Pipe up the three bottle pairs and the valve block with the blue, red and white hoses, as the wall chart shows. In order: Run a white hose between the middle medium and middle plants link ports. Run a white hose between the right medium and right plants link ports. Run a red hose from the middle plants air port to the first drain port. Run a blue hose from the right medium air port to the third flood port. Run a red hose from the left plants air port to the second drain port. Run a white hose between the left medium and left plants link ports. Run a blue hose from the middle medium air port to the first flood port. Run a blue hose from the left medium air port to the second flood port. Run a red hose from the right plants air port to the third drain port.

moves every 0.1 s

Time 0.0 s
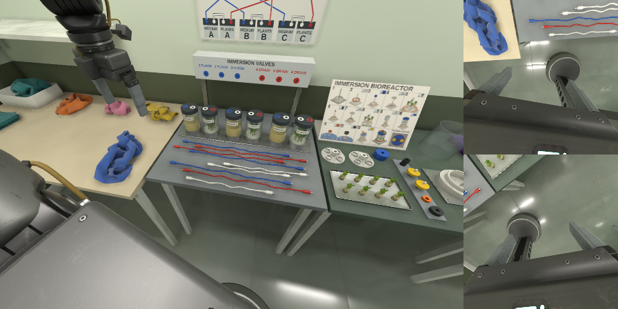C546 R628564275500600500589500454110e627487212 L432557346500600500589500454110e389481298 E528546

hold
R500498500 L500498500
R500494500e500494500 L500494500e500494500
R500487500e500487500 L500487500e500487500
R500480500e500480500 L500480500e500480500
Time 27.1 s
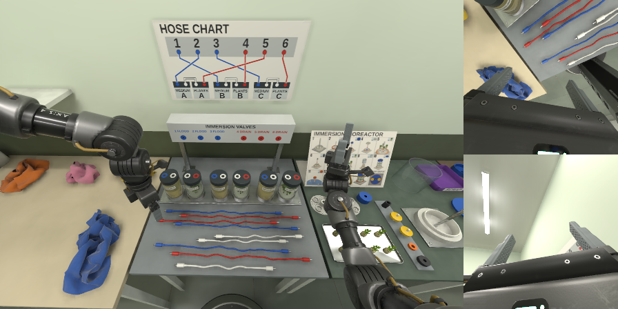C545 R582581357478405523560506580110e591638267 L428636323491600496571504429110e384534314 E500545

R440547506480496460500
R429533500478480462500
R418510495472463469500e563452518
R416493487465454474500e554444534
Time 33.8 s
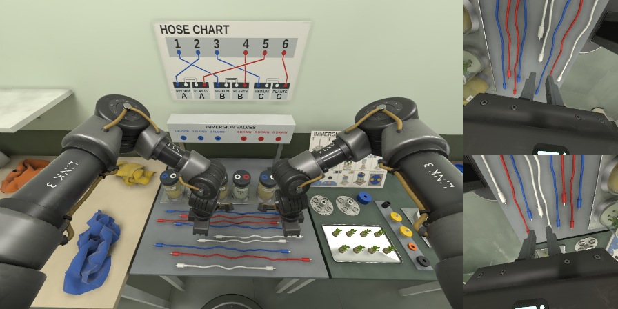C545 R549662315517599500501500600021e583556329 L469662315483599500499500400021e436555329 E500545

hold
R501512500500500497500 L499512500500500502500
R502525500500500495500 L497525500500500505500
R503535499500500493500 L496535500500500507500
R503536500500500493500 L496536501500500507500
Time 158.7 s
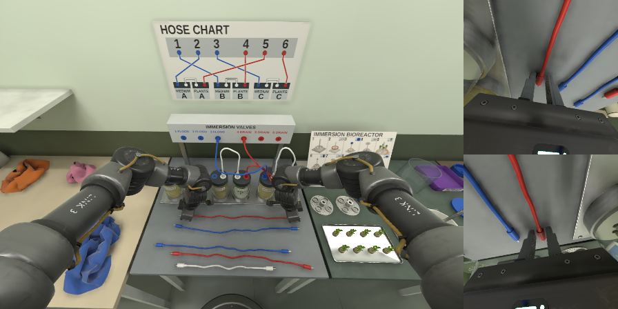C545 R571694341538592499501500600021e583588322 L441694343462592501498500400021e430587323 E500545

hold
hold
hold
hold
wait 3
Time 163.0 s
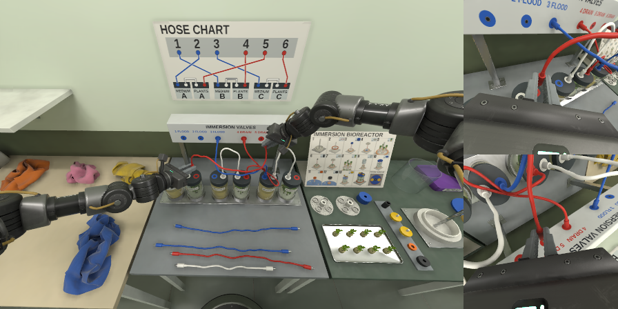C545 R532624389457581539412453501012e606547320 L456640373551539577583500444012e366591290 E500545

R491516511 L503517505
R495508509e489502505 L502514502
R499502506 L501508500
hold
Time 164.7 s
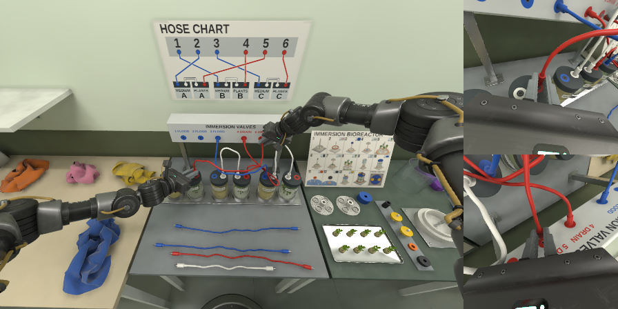C545 R530627397457581539412453501012e598550324 L457649373552538577583499444012e370597290 E500545

R500500507 L500507499
R500500508501501500500 L500508500499500501500
R499500509 L500508500
R500500510 L500509501
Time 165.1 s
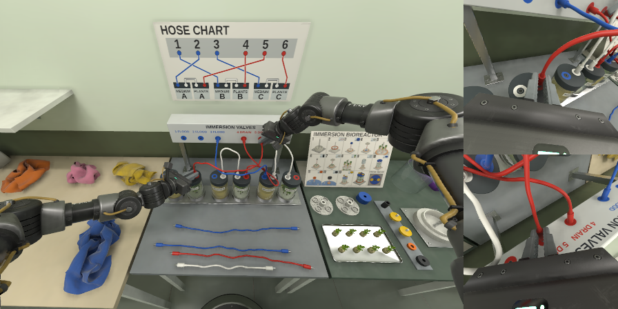C545 R530628399457581539412453501012e596551326 L457651374551538577583500445012e371598292 E500545

R500500510 L500509501
hold
L500507500498500501500
hold
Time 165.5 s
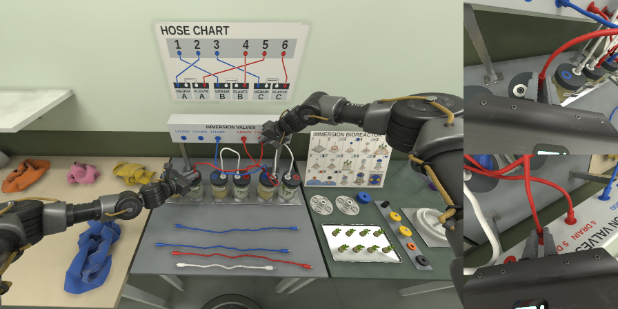C545 R530628400457582539412453501012e595551326 L456652374551538577583500445012e371598292 E500545

hold
R500500513503501500500 L500512500497500501500
R500500518504502500500 L500517500496500502500
R500500524505503500500 L500523501495500503500
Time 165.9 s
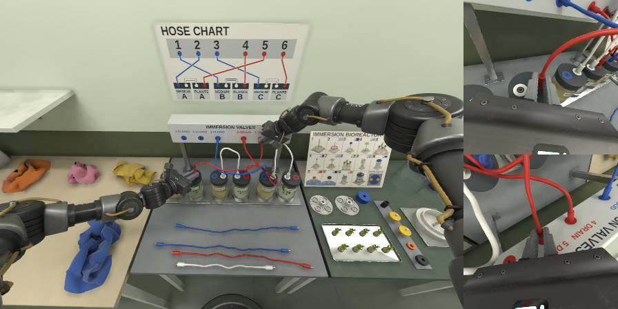C544 R530628402458582539411454501012e594551328 L456652376550538578584500446012e372599293 E500545

R500500529 L500528501494501503500
R500500529505503501500 L500528500
L500525500494501503500
hold
R500500523 L500523500494501503500
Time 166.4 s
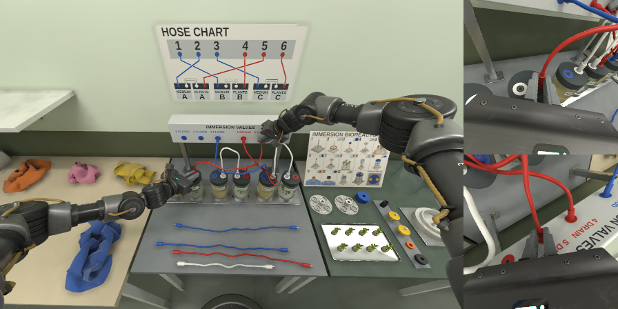C544 R530628404458581540411453501012e592552329 L456654377550538578584500446012e373600295 E500545

R500500517503502500500 L500517500495501502500
R500500509501501500500 L500509500497501501500
R499500503500500501500 L500503500498501500500
R500500497499500501500 L500497500500501499500
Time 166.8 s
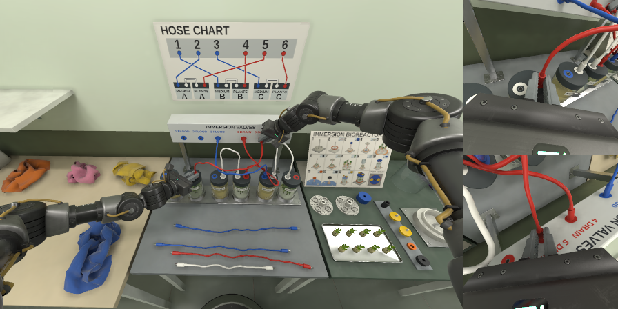C545 R530628402458582539411453501012e594551326 L457653374550538577584500445012e372600291 E500545

R500500497 L500496500
R500500497
hold
hold
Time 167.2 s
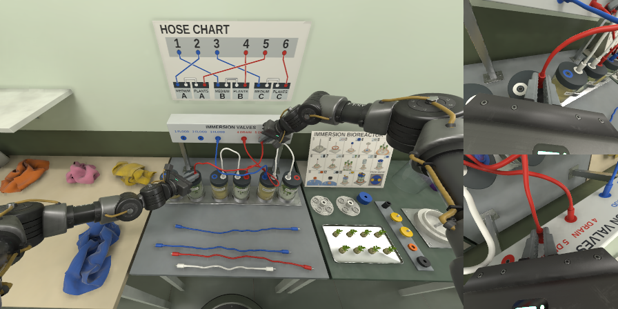C545 R531627400457581539412453501012e596551325 L457653373551539577583499445012e372599290 E500545

R500500497499499500510 L500496501501500499510
R500500496499499500509 L500496500501500499509e500497503
hold
R500499499
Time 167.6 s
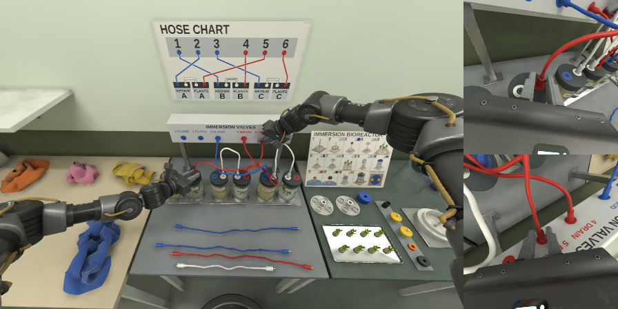C545 R530627400457582538412453501021e596551325 L457652374551538577583499445021e371598291 E500545

R502495498 L496499494
R506486493 L490495486500501501500
R512476488 L484491477499501502500
R514469483 L482489470498502503500
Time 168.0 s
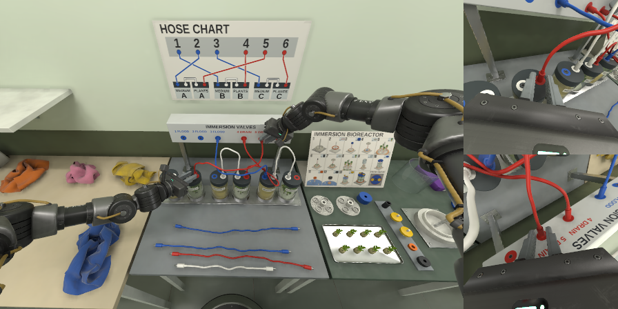C545 R533623397457582538412453501021e599547323 L454650369552539576583500444021e367596287 E500545

R515465481 L482489467498503505500
R515464480 L481490466497505506500
R514464478499501500500e523475484 L480491466496506508500
R512464473499503500500e523473482 L480493464494508511500
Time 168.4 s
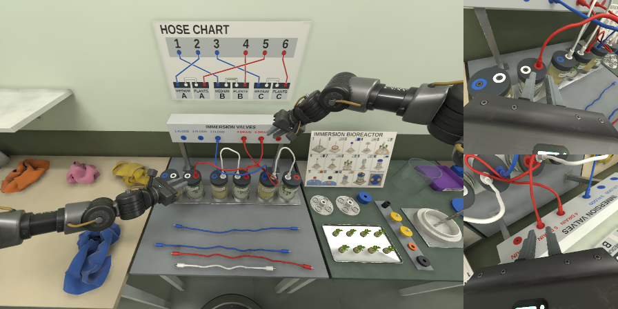C545 R538609390457582539412453501021e609539318 L446646356552546572580504440021e358588280 E500545

R509468467498505499500 L483495465493509514500
R506475462496508498500 L489497469492510515500
R503484459495512498500 L494500475491511516500
R500491458494515498500 L498502480491511516500
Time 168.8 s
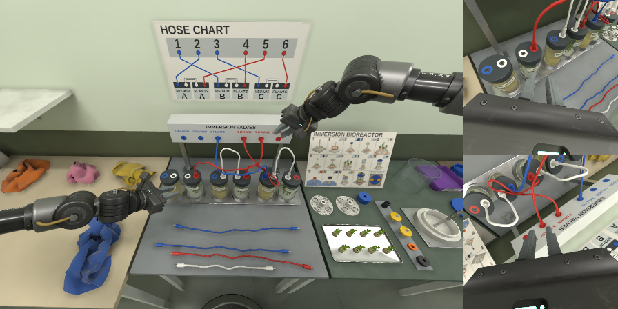C545 R541599377463584540412455512021e615531312 L442645345551562560570512430021e352578277 E500545

R497497458494516498500 L501504484491511516500e507479522
R494501458493517498500 L503505487491511516500
R493504457492518497500e485482504 L505505489491511517500
R493508457492519497500e478481507 L506506489491511517500
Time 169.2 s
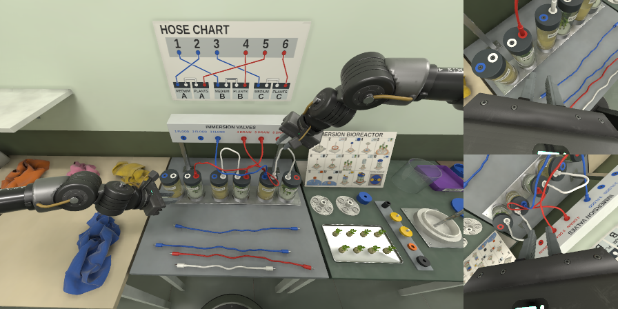C545 R540599360474588540416459535021e614525311 L442646338543578546556516419021e355571286 E500545

R493513458492520497500 L507506489492510516500
R493518461493520497500 L506507489492510516500
R494522464492519497500 L506508489492510515500
R494527467492519497500 L507508490492510515500
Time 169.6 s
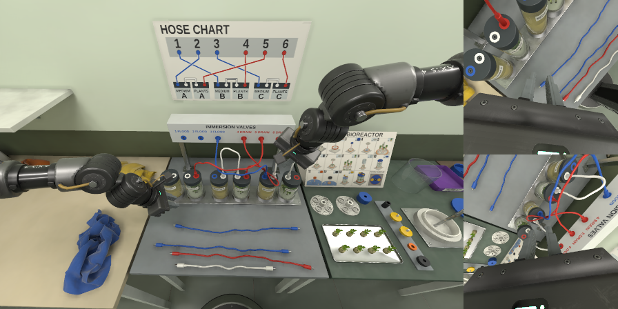C545 R537604345487592537427466559021e603521316 L445649334532589532541518410021e365566299 E500545

R494532470492520497500e461501518 L507510489493509514500
R494537472492520497500e456500517 L507509489493509513500
R494540475493520497500e458506517 L506510489493508513500
R494544477493520498500e461520517 L506510489494508513500
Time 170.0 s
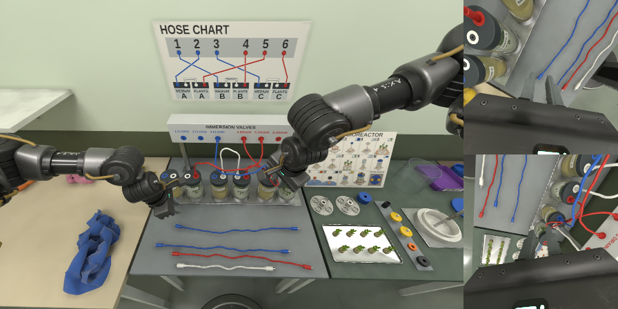C545 R535618334499596529444476579021e587522322 L447652330518596520527515405021e377564310 E500545

R494549479493520498500 L506511488494507512500
R495552481492519497500 L506512488494507511500
R495555480492519497500 L506514485494507511500
R495555477493518498500 L506516481495507511500
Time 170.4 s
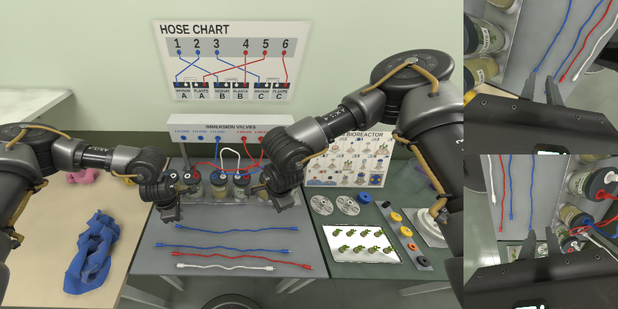C545 R533638326509598518466486593021e574536328 L449657325505599511516510402021e390564318 E500545

R495554473494517498500 L505518477495507510500e537506515
R495550470495515498500 L504519473495506509500e537502514
R496547467495514498500 L503521470495505508500e536506511
R497543465496512499500 L502522468496505507500e531515507
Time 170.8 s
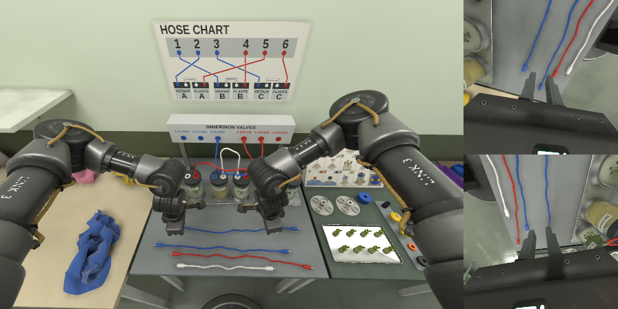C545 R531658315515599508486494599021e566555331 L451665316493600505506505400021e404566324 E500545

R498539464496510499500 L502522467497504506500e527521504
R497535463497508499500 L501522465497504505500
R498531463498506499500 L500522465498503505500
R498527464498505499500e484531494 L500521466498502504500
